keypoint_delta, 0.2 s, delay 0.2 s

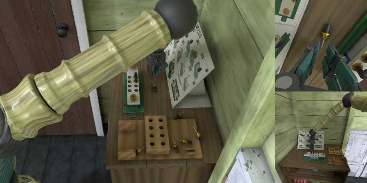R 81 949 983, -4 100 9, -96 -1 -28, 18. Base. Camera 1852, 0 74 67, 100 0 0

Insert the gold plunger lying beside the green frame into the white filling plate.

R503506488508499503494499498 B500500500
